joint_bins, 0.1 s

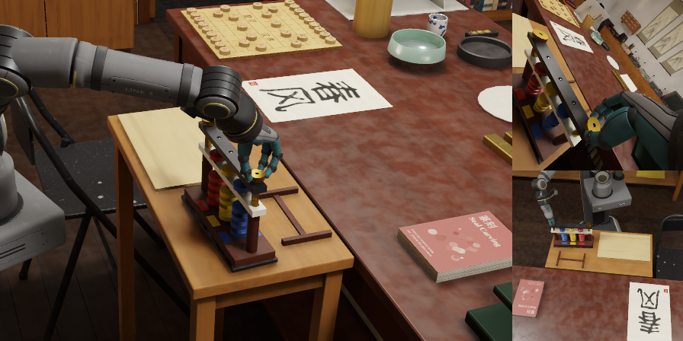R joints 103 38 62 81 -3 56 -54, 376 -378 189, 0 1 -100, 100 2 0, 20, tips 13 23 104, 20 56 105, 5 57 105. Torso joints 462. Base. Camera -472 -1236 944, 60 60 -53, 74 -67 6

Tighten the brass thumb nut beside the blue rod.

123 111 117 140 128 112 159 17 128 128 128 128 128 128 128 128 128 128 128 128 128
